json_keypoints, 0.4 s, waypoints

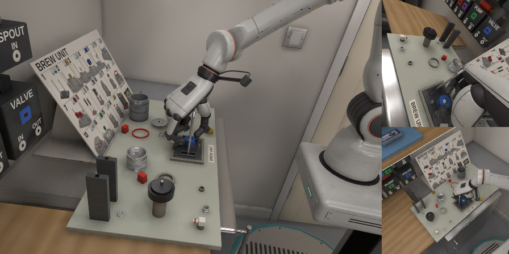R 553 48 899, -12 -10 -99, 75 64 -16, 17, tips 24 38 155, 25 90 157, 9 64 99, -14 59 88, -31 58 79. Base. Camera 497 716 1342, 7 -86 -51, -98 -15 12
{"arm": {"points": [567.9, 60.4, 1018.0, 539.2, 36.5, 902.4, 567.1, 60.5, 896.5], "thumb": [24.1, 38.2, 155.0], "index": [25.1, 89.9, 156.9], "middle": [9.1, 63.6, 98.7], "ring": [-14.2, 59.2, 87.8], "little": [-30.6, 58.2, 79.4]}, "base": [0.0, 0.0, 0.000]}

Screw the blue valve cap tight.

{"arm": {"points": [567.7, 61.0, 1018.8, 540.6, 37.4, 903.0, 565.9, 59.4, 897.6], "thumb": [6.5, 41.5, 155.0], "index": [42.0, 86.9, 156.9], "middle": [9.1, 63.6, 97.9], "ring": [-14.2, 59.1, 87.9], "little": [-30.7, 58.4, 78.6]}, "base": [0.1, -0.4, 0.000]}
